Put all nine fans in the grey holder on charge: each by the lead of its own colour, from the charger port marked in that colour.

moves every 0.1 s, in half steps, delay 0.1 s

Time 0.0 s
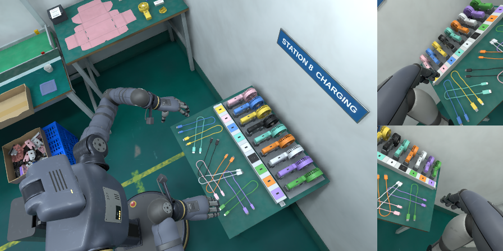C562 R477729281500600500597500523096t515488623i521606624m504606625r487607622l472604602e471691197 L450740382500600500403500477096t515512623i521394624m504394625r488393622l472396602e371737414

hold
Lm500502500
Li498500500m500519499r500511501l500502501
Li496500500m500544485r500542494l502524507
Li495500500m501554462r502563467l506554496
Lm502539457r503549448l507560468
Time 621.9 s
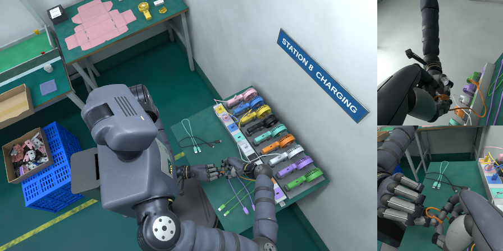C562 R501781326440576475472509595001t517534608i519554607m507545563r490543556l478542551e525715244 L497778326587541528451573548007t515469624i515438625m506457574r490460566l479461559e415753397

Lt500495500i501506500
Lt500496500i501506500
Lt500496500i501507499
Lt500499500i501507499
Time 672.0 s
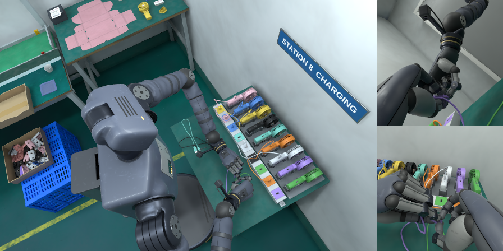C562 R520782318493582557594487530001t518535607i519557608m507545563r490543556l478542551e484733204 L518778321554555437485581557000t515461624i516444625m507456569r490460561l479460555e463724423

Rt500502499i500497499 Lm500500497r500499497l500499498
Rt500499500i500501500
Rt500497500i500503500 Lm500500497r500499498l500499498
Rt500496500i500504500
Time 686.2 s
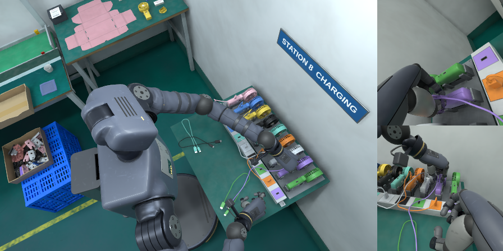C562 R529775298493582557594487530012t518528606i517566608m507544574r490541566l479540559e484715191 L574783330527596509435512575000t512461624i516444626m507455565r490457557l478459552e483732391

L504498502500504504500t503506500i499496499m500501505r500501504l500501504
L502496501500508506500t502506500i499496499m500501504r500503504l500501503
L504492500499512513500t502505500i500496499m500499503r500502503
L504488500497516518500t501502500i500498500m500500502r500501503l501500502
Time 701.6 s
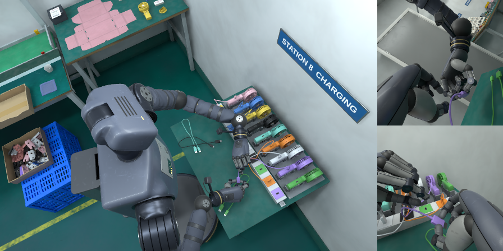C562 R519782318533565569594477477005t517532607i518559609m507545563r490542556l478542551e454748215 L522769326523566429533564570008t515469624i515436625m507456574r490460566l479461560e452744408

hold
hold
L486510496496496505500
L476522494492494510500
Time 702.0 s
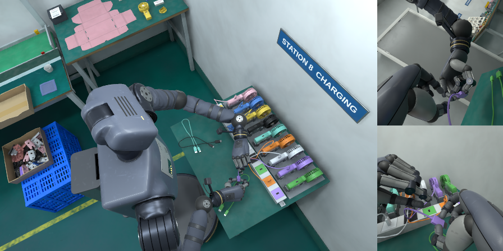C562 R519781318533563570594476478005t517532607i518559609m507545563r490542556l478542551e454748214 L522770326523566429532564570008t515469624i515436625m507456574r490460566l479461560e452744408

L477528488492494508500
L486530481496496505500
L492526482498498504500e496508488
L497520486e501504492
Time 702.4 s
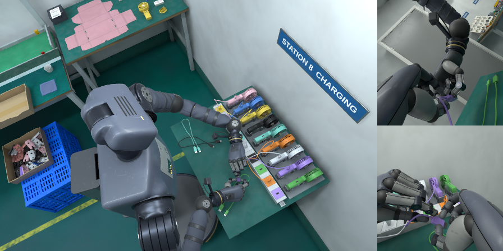C562 R519781318533564570594476478005t517532607i518559609m507545563r490542556l478542551e454748214 L518776323522564426526569568008t515469624i515436625m507456574r490460566l479461560e447747406

L499510491e502502496
hold
hold
Lt500497500i500502500
Lt500496500i501503500
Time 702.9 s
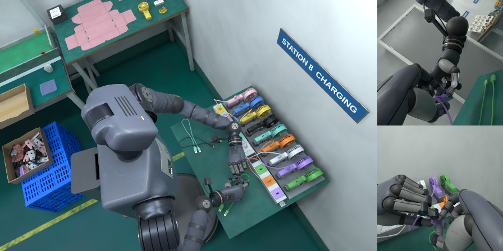C562 R519781318533564570594476478005t517532607i518559609m507545563r490542556l478542551e454748214 L517778321522564427525569568008t515469624i515436625m507456574r490460566l479461560e447747405

Li501503500
Lt500497500i500503500
Rt501517490 Lt500497500i500503500
Lt500497500i500503500
Lt499496500i500503500
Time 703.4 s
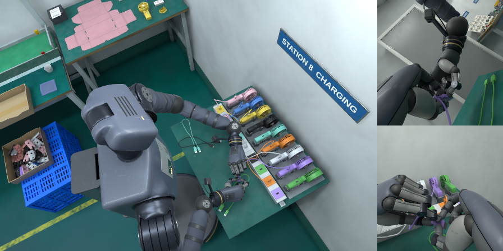C562 R519781318533564570594476478005t517532607i518559609m507545563r490542556l478542551e454748214 L517778321522564427525569568001t515464624i516440625m507456574r490460566l479461560e447747405

Li500504500
Lt500499500i500501500
Lt501494498i501507498m500500499r500500499l500500499
Lt501488496i502512496m500500497r500500497l501500497
Lt501486495i502514495
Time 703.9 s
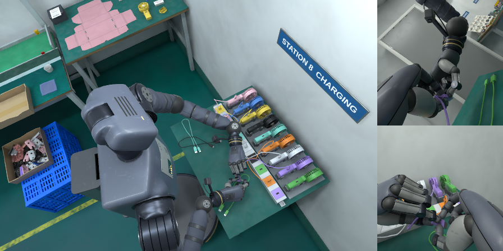C562 R519781318533564570594476478005t516532607i518559609m507545563r490542556l478542551e454748214 L517777321522564427525569568000t515462624i516442626m507456574r490460566l479461559e447747405

Lm500500497r500500497l501499497
Lm500500497r500500497
Lm500500497r500500497l500500498
Lm500500497r500500497l500500498
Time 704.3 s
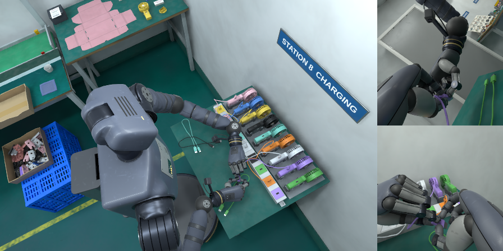C562 R519781318533564570594476478005t516532607i518559609m507545563r490542556l478542551e454748214 L517778321522564427525569568000t515461624i516443625m507456570r490460562l479460556e447747405

hold
Rt501513493i503487493 Lm500500497r500499497l500499498
Rt500504498i501495498
Rt500499500i498501500 Lm500500497l500499498
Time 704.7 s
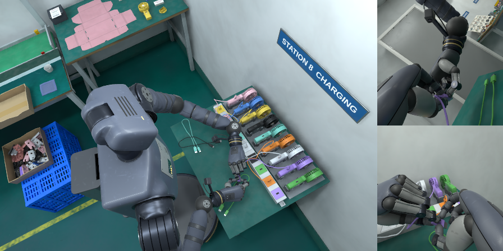C562 R519781318533564570594476478004t516533607i521558609m507545563r490542556l478542551e454748214 L517777321522564426525569568000t515461624i516443625m507456567r490460559l479460553e447747405

Rt500497500i496503500 Lr499499499
Rt500496500i499504500
Rt500495500i499505500 Lm500499499r500499499l500499499
Rt500496500i498507499m500499505r500500503l501498502
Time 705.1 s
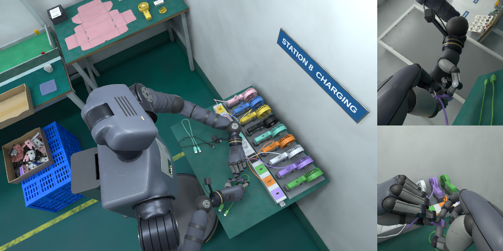C562 R519781318533564570594476478008t516530607i519561609m507545563r490542556l478542551e454748214 L517778321522564427525569568000t515461624i516443625m507456564r490459557l478459551e447747405

Rt501498499m500498507r500499504l500499503
Rm500499507r500498507l500498505 Lr500499499
Rm499500506l500499504
R499500497r500500503l500500502
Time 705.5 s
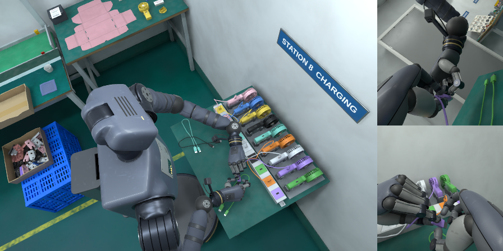C562 R519781318533564570594476478014t517526606i517568608m507543570r490541561l478540554e454748214 L517778321522564427525569568000t515461624i516443625m507455563r490458556l478458551e447747405

R496500488r500500502l501500502
R496498474m500500501r500500502
R497494462l500500502
R496492453l500500502 L501498498
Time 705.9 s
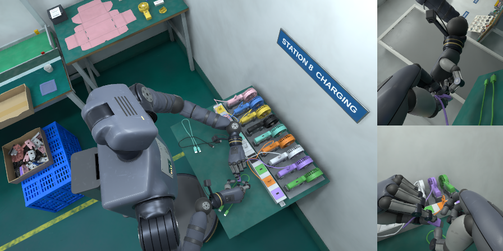C562 R518781315533564570595476478015t517526606i517568608m506543573r490541565l479539558e454746212 L517778321522564426525569568000t515461624i516443625m507455563r490457556l478458551e447747405

R493490443e501458446 L509488499504496502500
R492488436 L519478501509492504500
R493488439 L531478493517486507500
R494490448 L539484484521480511500
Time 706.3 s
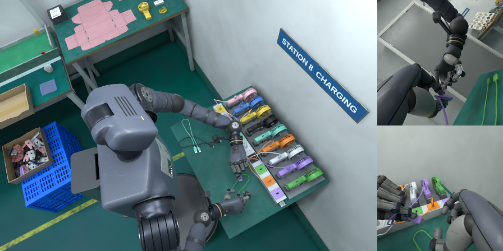C562 R517779303533564570595476478015t517526606i517568608m506543574r490541566l479539560e453737201 L520775321523567429522567571000t515461624i516443625m507455563r490457556l478458551e448746406

R496494468 L546490478525478513500
L547492476525478513500
L548494474526478511500
L548496473526478511500
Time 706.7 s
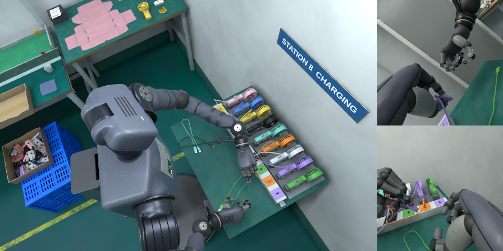C562 R516778296533564570595476478015t517526606i517568608m506543574r490541566l479539560e452731195 L529773317526580446505554584000t515461624i516443625m507455563r490457556l478458551e456742408

L549498471525478513500
L549500471525478513500e565468479
L549502471525478513500e564470471
L550504473525478513500
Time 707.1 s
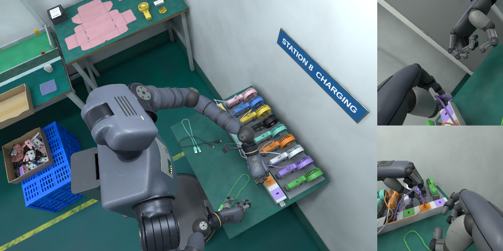C562 R516778296533564570594476478015t517526606i517568608m506543574r490541566l479539560e452732195 L540774312525591468486536592000t515461624i516443625m507455563r490457556l478458551e470736404

L550506473526476511500
L551508471526476511500
L550514473525478513500
L549520475523480512500
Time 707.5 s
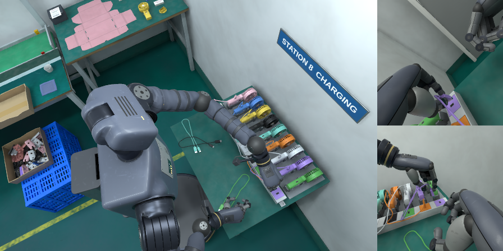C562 R516778296533564570594476478015t517526606i517568608m506543574r490541566l479539560e452732195 L551775307520597490468516593000t515461624i516443625m507455563r490457556l478458551e483731393

L544526484518484508500
L534526492512490503500
L516516498
L504504500
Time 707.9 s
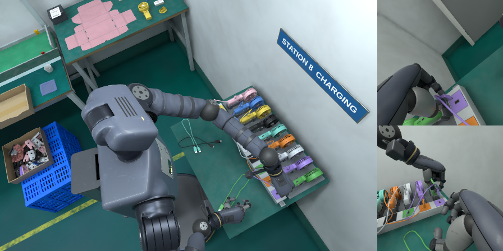C562 R516778296533564570594476478015t517526606i517568608m506543574r490541566l479539560e452732195 L561781304514599506456501590000t515461624i516443625m507455563r490457556l478458551e490727380

hold
hold
L499514502497498501500
L497526503495496502500
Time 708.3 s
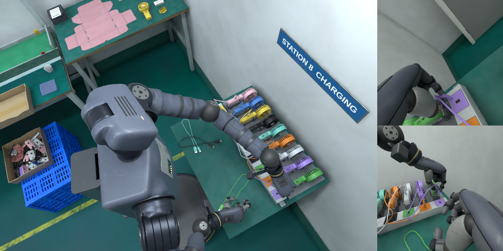C562 R516778296533564570594476478015t517526606i517568608m506543574r490541566l479539560e452732195 L561781304515599506456501590000t515461624i516443625m507455563r490457556l478458551e490727379

L496528505495496502500
L498522504
L499512502
hold
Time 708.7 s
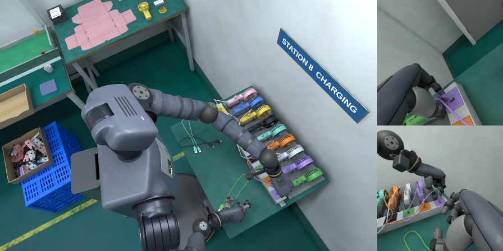C562 R516778296533564570594476478015t517526606i517568608m506543574r490541566l479539560e452732195 L561787305513599504454503589000t515461624i516443625m507455563r490457556l478458551e488730379

hold
hold
L502502501497498501500
L504504502
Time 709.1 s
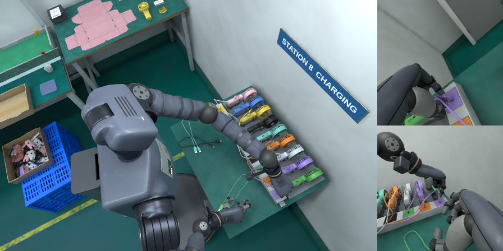C562 R516778296533564570594476478015t517526606i517568608m506543574r490541566l479539560e452732195 L561787304513599503454503589000t515461624i516443625m507455563r490457556l478458551e488730379

L504506500
L503508499
L501510498
L497510501
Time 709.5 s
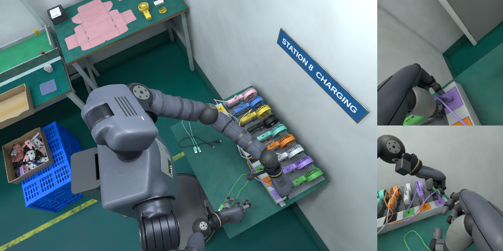C562 R516778296533564570594476478015t517526606i517568608m506543574r490541566l479539560e452732195 L562789304513599502453504588000t515461624i516443625m507455563r490457556l478458551e488730378

L497508503
L499508502
hold
hold
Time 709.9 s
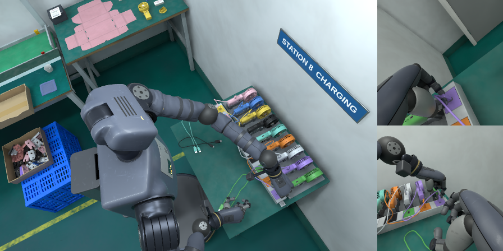C562 R516778296533564570594476478015t517526606i517568608m506543574r490541566l479539560e452732195 L561789304513599502453504588000t514461624i516443625m507455563r490457556l478458551e488731378

L500506504502494501500t502484494i503517493r499500501l500500501
L500506504502490501500t504473488i505527487m500500501
L498510504500488500500t505468483i507532482
L498512504500490500500t505468483m499500500
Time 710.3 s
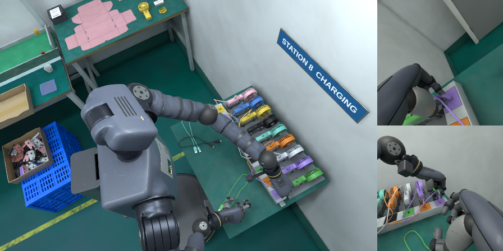C562 R516778296533564570594476478015t517526606i517568608m506543574r490541566l479539560e452732195 L562789304513599503449504586000t514460624i516443625m507455564r489457557l478458551e487731378

L498514506r500499499
L498516506501496503500m500500499l501500499
L497520507501498503500
L497522507
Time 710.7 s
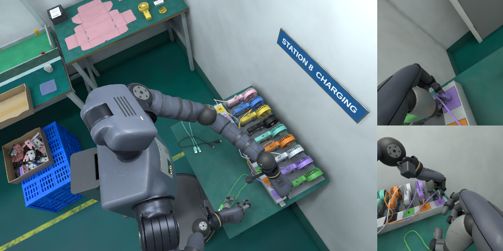C562 R516778296533564570594476478015t517526606i517568608m506543574r490541566l479539560e452732195 L561790304513599503446505584000t514459623i516443625m506455563r490457556l478458551e487732378

L499522508
L499518508
R502500501
L499520508
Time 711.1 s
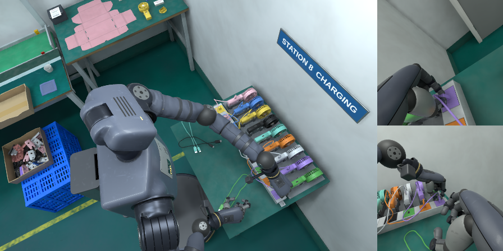C562 R516778296533563570594476478015t517526606i517568608m506543574r490541566l479539560e452732195 L561791305513599503446505584000t514459623i516443625m507455563r490457556l478458551e486732378

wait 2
R494506498497502503500t500502500i500498499 L499508502t505472486i506530484r500500501l500500501
R484512496492506508500t501504499i501495498m500500499r500500499l500500498 L501500498t503487494i503517493m500501505r500501502l501501504
R476514494489508511500t500501500i500498500m500501500r500499500l500499500 L501500498t502504500i500500499m500503507r500501505l501502506
R472514495486510514500i500500501m500500501r500500501 L500498500t501509501i499494500m500501505r500502505l501502506
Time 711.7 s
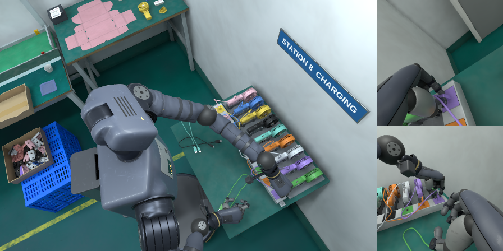C562 R514779295532566568595478477012t517528606i517566607m506543574r490541565l479539559e451732195 L561791304512599503446504584000t514460623i516443625m507455564r490457557l478458552e486732377

R472512495486512514500m500500501 L500492500t501510501i499492500m500500503l500501502
R472510495486512514500i500501500e494510510 L500486500m500500502r500500502l500500502
R474510494486510514500e495510511 L500478500t500503500i499498500m499500502r500500502l500500502
R478508495486510514500 L500472500t500499500m499500502r500500502
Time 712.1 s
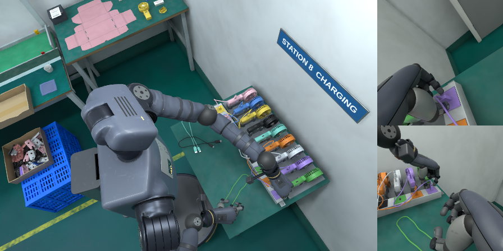C562 R508782293531576557594484471012t517528606i517566608m506543574r490540566l478538560e449734197 L561789304512599504446504584009t515470624i515436625m507457571r490459562l478460557e487732378

R478508495486510514500 L499462502t500499500i500501500m500500502r500500502
R478508495486512514500 L496452505m500500502r500500502
R478510495486512514500 L488442512m500499502l501501501
R478510495486510514500 L479436519498500499500r500501501e501484544
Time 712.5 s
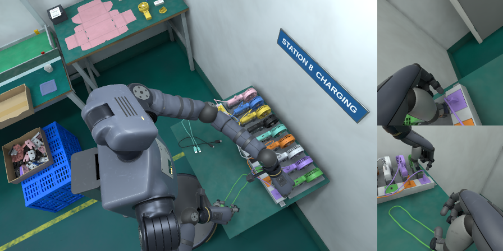C562 R503784292527584546593490464013t517528606i517567608m506543574r490540566l478538560e446737201 L561781305512599504446504584008t515470624i515436625m506457573r490459565l478460559e488730380

R480510496486510514500 L466440534490504494500
R480512496486512514500 L454450543481508488500
R480514496486512514500 L448466547474510485500
R479516498484510513500 L448478547470512483500
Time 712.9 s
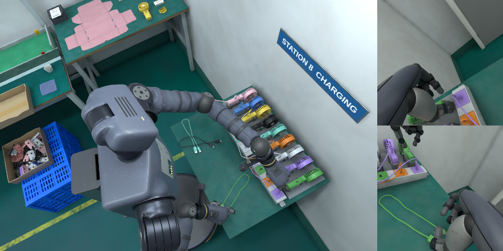C562 R499787290521591535590496457013t517528606i517567608m506543574r490540566l478538560e442741206 L554768311517598496448512585008t515470624i515437625m506456574r490460566l479461560e483729394

R482522497484510513500 L453488545470512483500
R484528496486510514500 L454494543470512483500
R489532495492508510500e497512518 L454498542470514483500
R493534497e501504507 L454500543469514485500
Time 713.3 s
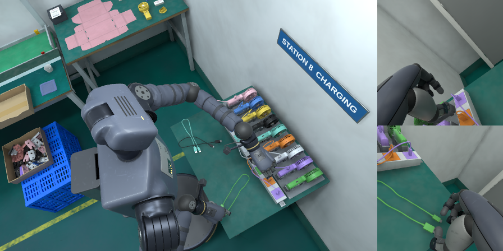C562 R494792289514596523587499451013t517528606i517567608m506543574r490540566l478538560e439746213 L543764320529592473459538583008t515470624i515437625m506456574r490460566l479461560e467732411

R496522498 L454500543471512486500e424508542
L454502543472510484500e405540510
L451502545470510483500e397554487
L450504546470512483500
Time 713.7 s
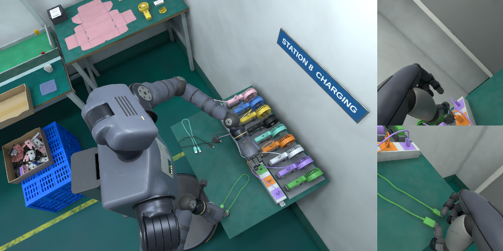C562 R493797288513597522586500449013t517528606i517567608m506543574r490540566l478538560e439746214 L533763328536579451473559576008t515470624i515437625m506456574r490460566l479461560e450735420

L450504546471512481500
L450502546471512481500
L447498549470512483500
L445494549472512484500
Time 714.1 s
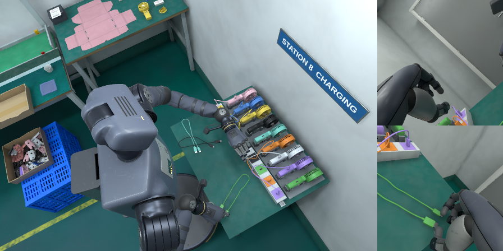C562 R493797288513597522586500449013t517528606i517567608m506543574r490540566l478538560e439746214 L523763338541561432488577562008t515470624i515437625m506456574r490460566l479461560e430744415

L449492544476510485500e460502496
L459490535482508490500e471498501
L478494521491506496500e485498500
Le498500499
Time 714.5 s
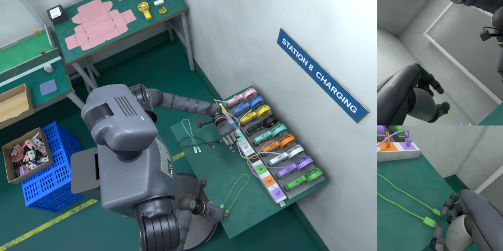C562 R493797288513597522586500449013t517528606i517567608m506543574r490540566l478538560e439746214 L512760347542544420501588548008t515470624i515437625m506456574r490460566l479461560e421745414

hold
hold
hold
L498500499
